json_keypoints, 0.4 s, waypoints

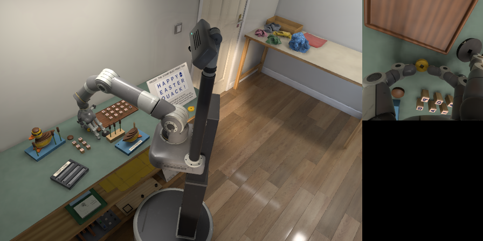R 656 -246 842, -3 1 -100, -95 31 3, 22, tips 0 -25 158, 30 109 169, 0 20 160, -30 101 173. Base. Camera -22 1038 2202, 4 -74 -67, -99 -12 8
{"arm": {"points": [660.0, -247.8, 962.3, 676.1, -252.9, 841.6, 636.6, -239.8, 843.0], "thumb": [0.0, -25.3, 158.2], "index": [30.3, 109.5, 168.9], "middle": [0.0, 19.7, 160.0], "ring": [-30.3, 101.3, 173.4]}, "base": [0.0, 0.0, 0.000]}

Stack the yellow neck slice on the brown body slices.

{"arm": {"points": [658.7, -248.3, 1034.8, 668.4, -251.0, 914.4, 642.7, -242.6, 915.2], "thumb": [0.0, -21.3, 156.2], "index": [30.3, 100.1, 174.2], "middle": [0.0, 13.8, 157.3], "ring": [-30.3, 98.2, 174.8]}}
